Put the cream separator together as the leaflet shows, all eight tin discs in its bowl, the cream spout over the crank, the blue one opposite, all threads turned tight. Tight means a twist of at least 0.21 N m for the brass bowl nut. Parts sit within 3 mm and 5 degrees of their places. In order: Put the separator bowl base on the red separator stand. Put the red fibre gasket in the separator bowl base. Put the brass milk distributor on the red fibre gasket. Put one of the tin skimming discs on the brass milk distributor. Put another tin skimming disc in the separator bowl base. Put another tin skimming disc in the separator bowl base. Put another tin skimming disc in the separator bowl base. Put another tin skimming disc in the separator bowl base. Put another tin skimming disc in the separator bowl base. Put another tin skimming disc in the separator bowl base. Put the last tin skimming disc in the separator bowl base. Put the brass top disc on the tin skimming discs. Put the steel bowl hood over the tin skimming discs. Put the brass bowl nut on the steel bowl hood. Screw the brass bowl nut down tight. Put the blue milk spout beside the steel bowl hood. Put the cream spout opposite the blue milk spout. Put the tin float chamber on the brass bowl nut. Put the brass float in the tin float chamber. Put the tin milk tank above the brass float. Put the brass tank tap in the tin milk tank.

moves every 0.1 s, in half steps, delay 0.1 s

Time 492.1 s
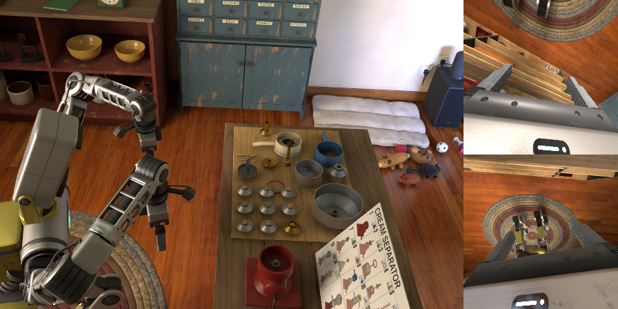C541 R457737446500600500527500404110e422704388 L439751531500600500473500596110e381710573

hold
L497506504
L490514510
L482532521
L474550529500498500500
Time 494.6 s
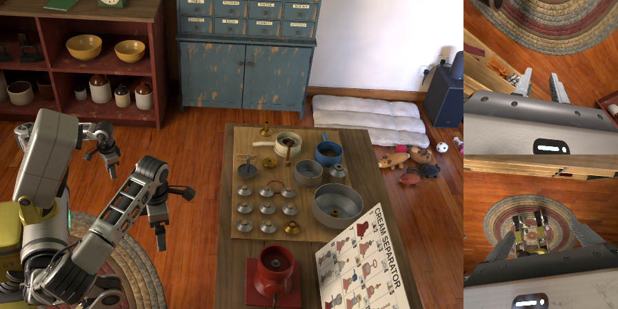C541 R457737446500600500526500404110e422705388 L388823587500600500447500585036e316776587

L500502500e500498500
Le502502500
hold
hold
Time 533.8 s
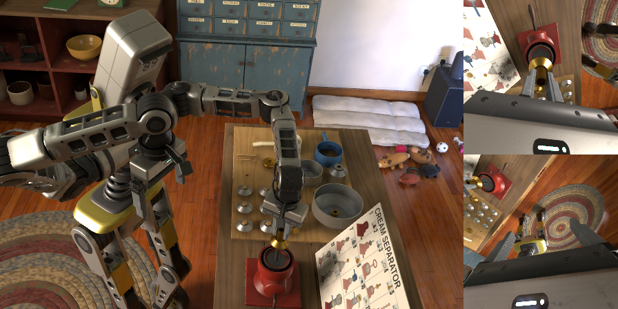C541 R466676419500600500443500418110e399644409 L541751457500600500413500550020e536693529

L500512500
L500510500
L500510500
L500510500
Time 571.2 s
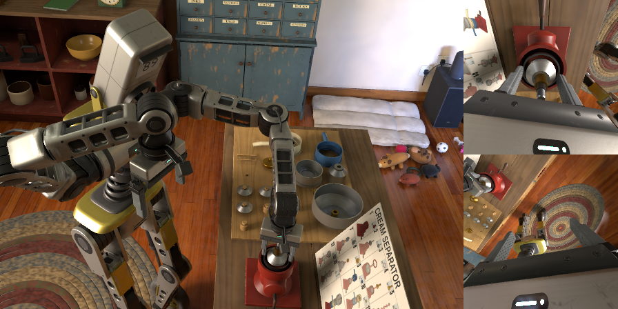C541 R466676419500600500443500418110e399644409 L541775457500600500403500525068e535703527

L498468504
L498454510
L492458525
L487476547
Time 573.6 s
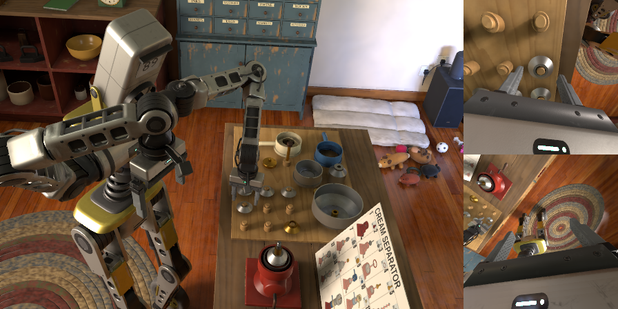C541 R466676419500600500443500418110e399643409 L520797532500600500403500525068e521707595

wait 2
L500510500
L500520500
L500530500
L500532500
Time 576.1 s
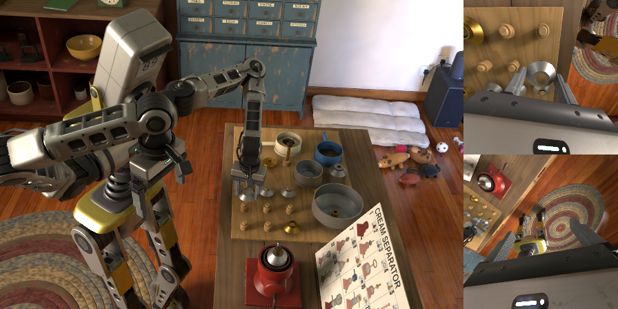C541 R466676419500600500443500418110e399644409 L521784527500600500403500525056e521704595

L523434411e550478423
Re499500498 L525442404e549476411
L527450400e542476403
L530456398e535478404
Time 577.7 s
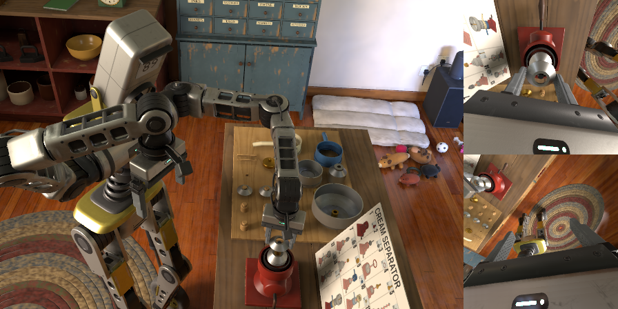C541 R466676419500600500443500418110e399644409 L541762457500600500403500525056e536697528

L501518502
hold
hold
hold
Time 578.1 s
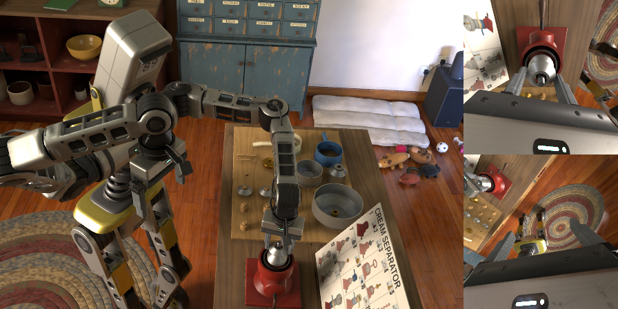C541 R466676419500600500443500418110e399644409 L541767457500600500403500525056e536699528

hold
L500504500
L500508500
L500516500
L499522498
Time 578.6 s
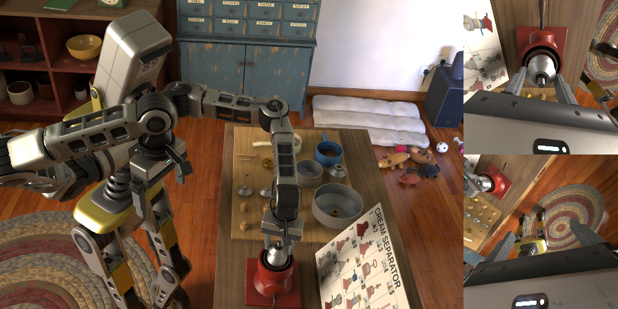C541 R466676419500600500443500418110e399644409 L541768457500600500403500525056e536700528

L500528500
L500528500
L500518500
L500506500
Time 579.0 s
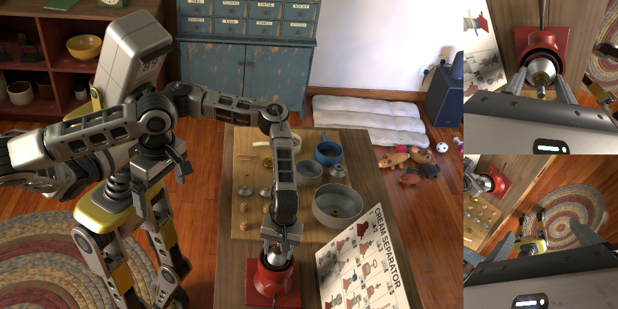C541 R466676419500600500443500418110e399644409 L541774457500600500403500525056e536703528

hold
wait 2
L500500500500500500512
hold
hold
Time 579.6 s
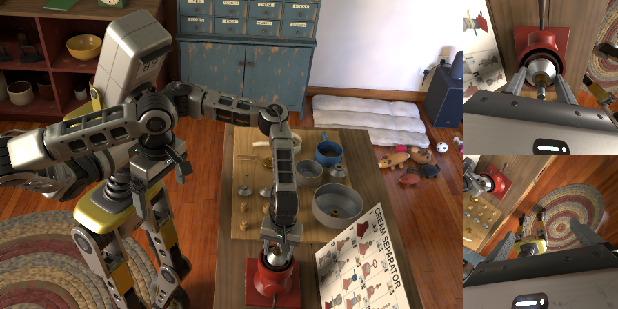C541 R466676419500600500443500418110e399644409 L541774457500600500403500525063e535703528

hold
L500494500
L500482500
L499468506
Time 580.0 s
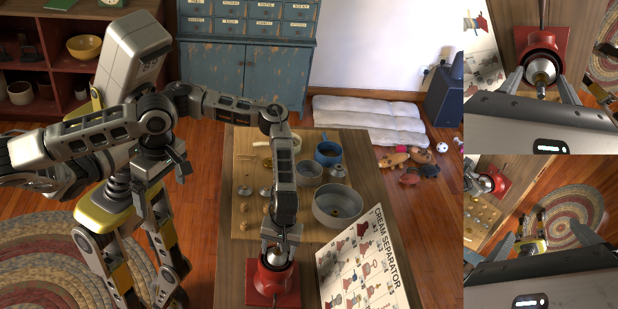C541 R467676419500600500443500418110e399644409 L541773457500600500403500525068e535703528

L500456513
L500464531
L500486557
L500512580
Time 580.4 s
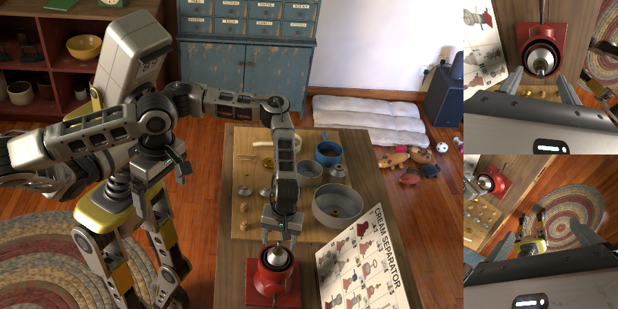C541 R466676419500600500443500418110e399644409 L540766462500600500403500525068e537699532

L500528595e508500589
L499538604
L501540605
L500542608
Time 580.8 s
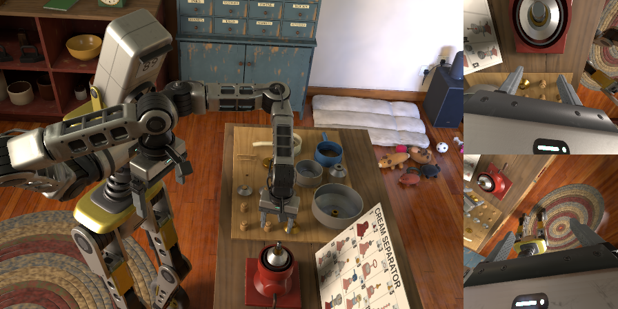C541 R466676419500600500443500418110e399644409 L541772483500600500403501525068e538699550

L500540608
L499538607
L499536607
L500534608
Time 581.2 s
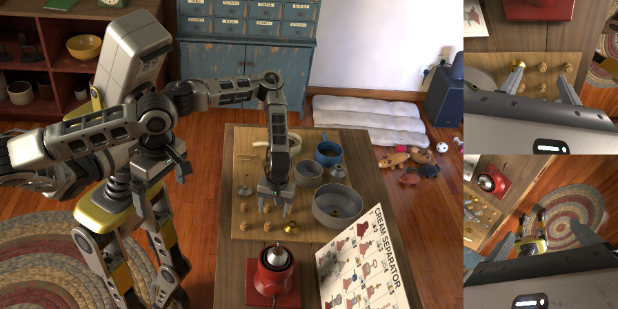C541 R466676419500600500443500418110e399644409 L541780506500600500403500525068e534702571

L502530610
L500528611
L500524611
L500522608
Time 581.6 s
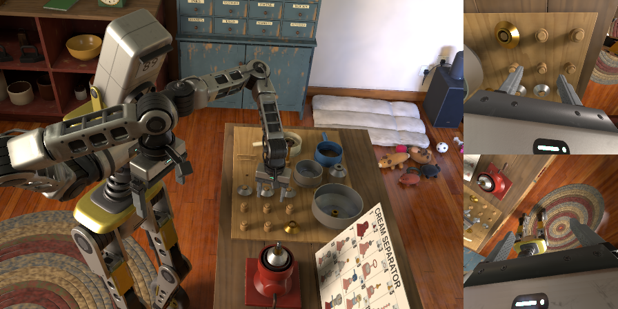C541 R466676419500600500443500418110e399644409 L541787529500600500403500525068e524704591

L499522604
L500524588
L501528564
L502530537
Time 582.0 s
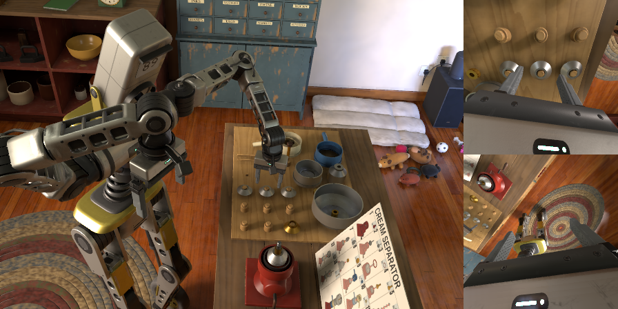C541 R466676419500600500443500418110e399644409 L541792549500600500403500525068e511704605

L500532516
L500524503
hold
L502502499
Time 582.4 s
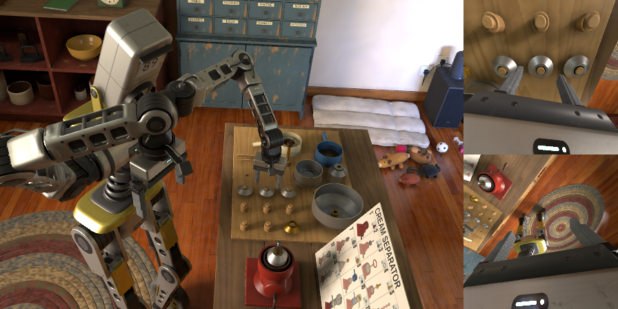C541 R467676419500600500443500418110e399644409 L541797553500600500403500525068e510704606

hold
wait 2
L500508500
L500520500
L500530500
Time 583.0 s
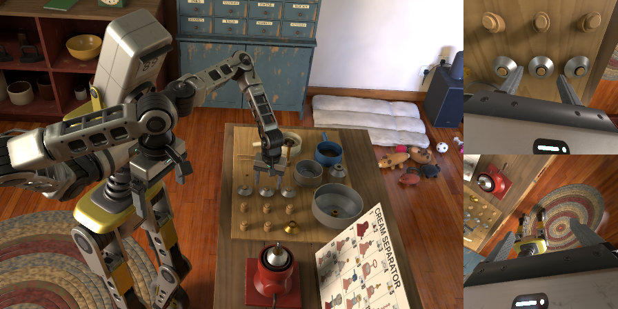C541 R466676419500600500443500418110e399644409 L541798553500600500403500525068e511704606

L500534500
L500526500
L500516500
L500508500
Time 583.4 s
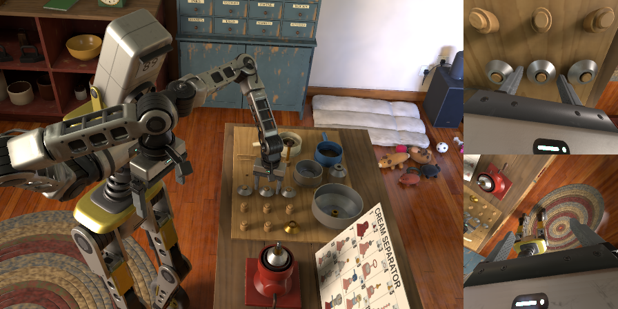C541 R467676419500600500443500418110e399644409 L541804553500600500403500525068e513705603

L500504500
hold
hold
L500500500500500500486
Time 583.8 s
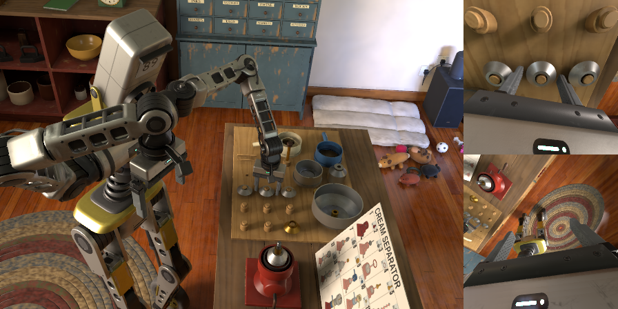C541 R466676419500600500443500418110e399644409 L541805553500600500403500525068e514706603

hold
hold
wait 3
L500488500
L500474500
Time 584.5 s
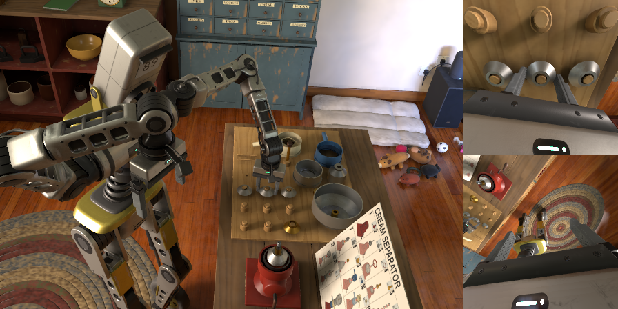C541 R466676419500600500443500418110e399644409 L541805553500600500403500525056e514706603

L500454497
L500438487
L499430467
L500430443
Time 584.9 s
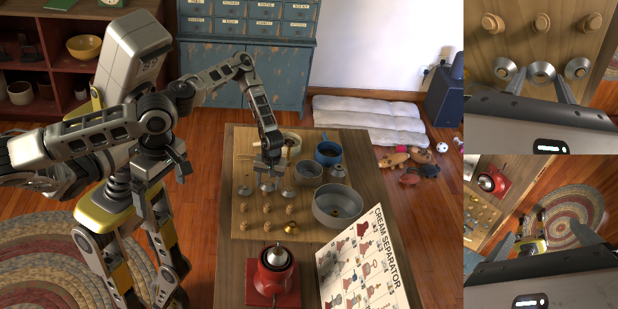C541 R466676419500600500443500418110e399644409 L541796552500600500403500525056e511704606

L501438422
L499448408e555494450
L500454402e562488437
L500456402e563486428
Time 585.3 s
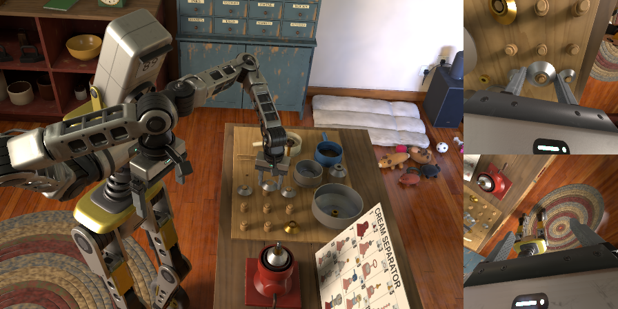C541 R466676419500600500443500418110e399643409 L541783536500600500403500525056e517703600

L500460402
L500460399
L500458399
L499460400
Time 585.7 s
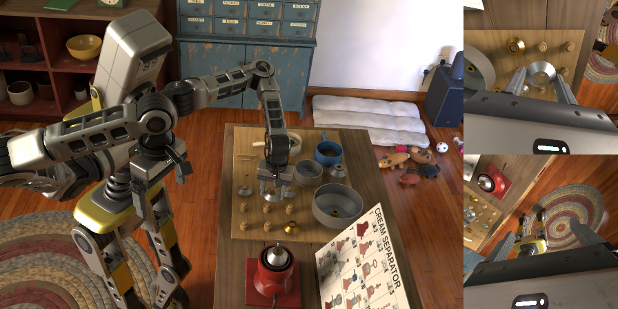C541 R467676419500600500443500418110e399644409 L541774515500600500403500525056e529700584

L499460400
L500458399
L502458401e519478407
L500460402e512478407
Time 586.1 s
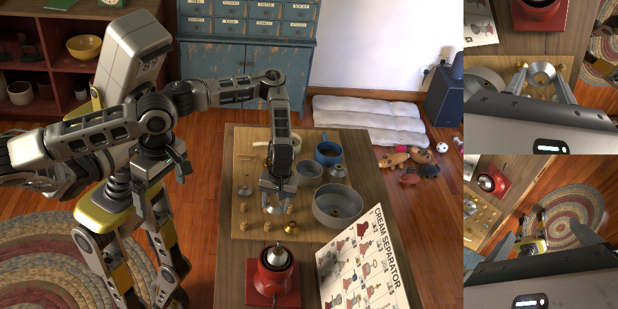C541 R467676419500600500443500418110e399644409 L541765493500600500403500525056e536697564

L499460400e505480405
L499462400e498482403
L501470406
L501482416
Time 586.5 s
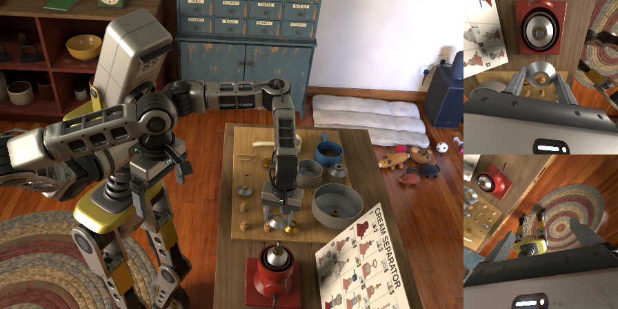C541 R467676419500600500443500418110e399644409 L540756472500600500403500525056e538693544

L501504438
L500526459
L500548482
L501558494
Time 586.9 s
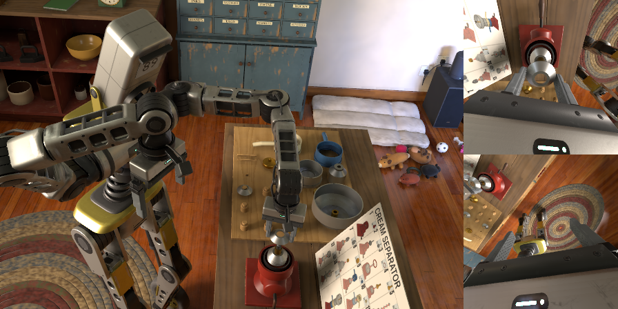C541 R466676419500600500443500418110e399644409 L540756458500600500403500525056e536694530

L500550500
L500532500
L500516500
hold
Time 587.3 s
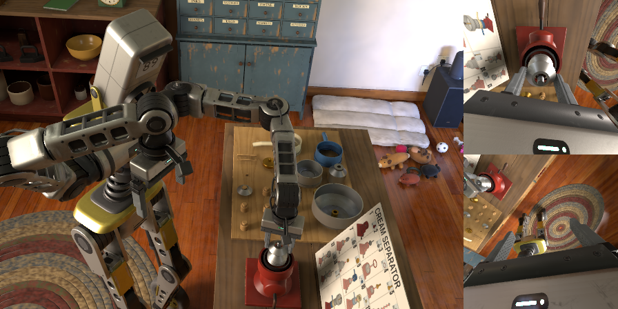C541 R467676419500600500443500418110e399644409 L540766457500600500403500525056e536699528

hold
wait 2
L500502500
L500508500
L500516500
